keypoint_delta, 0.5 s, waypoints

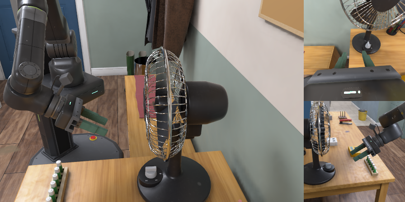R -137 432 605, 84 53 9, 15 -7 -99, 48. Camera 585, 0 50 87, 100 0 0

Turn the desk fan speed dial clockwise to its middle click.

R548556393473497545502504552
